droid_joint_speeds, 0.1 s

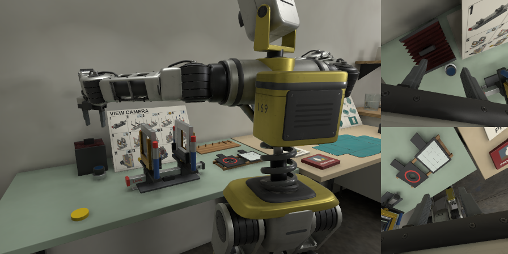R joints 106 33 -111 69 -59 98 44, 485 -220 261, -34 7 -94, -20 -98 0, 54. L joints 80 64 -68 51 -99 88 -38, 502 573 228, 17 -1 -99, -39 -92 -6, 66. Torso joints 466. Base. Camera -525 355 450, 95 -20 -24, -21 -98 -1

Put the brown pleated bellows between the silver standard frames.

[0.00, 0.00, 0.00, 0.01, 0.00, 0.00, 0.01, 0.51, -0.14, 0.03, 0.10, -0.15, -0.05, -0.48, 1.28, 0.40, 0.000, 0.000, 0.000, 0.00]
